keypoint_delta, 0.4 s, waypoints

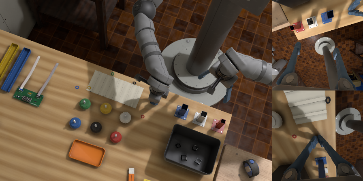R 143 1479 503, 1 100 1, 36 -1 93, 1. L 374 1342 517, 0 100 0, -68 0 73, 124. Camera 1492, 4 94 35, 100 -4 0

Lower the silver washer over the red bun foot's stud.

R461487514501499504498499495
